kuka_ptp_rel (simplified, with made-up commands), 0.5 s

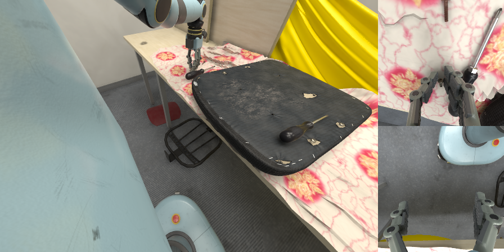R joints -24 0 133 0 -106 0, 217 -241 743, 0 0 -100, 0 100 0, 104. L joints 49 36 29 23 -85 169, 503 610 769, -5 -2 -100, 33 -94 0, 12. Torso joints 434. Camera 116 63 1104, 34 52 -78, 83 -55 0

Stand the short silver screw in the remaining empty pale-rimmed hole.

R: PTP_REL {A1 0.01, A2 -0.04, A3 0.00, A4 -0.05, A5 -0.01, A6 -0.03}
L: PTP_REL {A1 -10.38, A2 6.58, A3 26.47, A4 16.16, A5 -9.06, A6 -7.19}
L: GRIP(9.6)
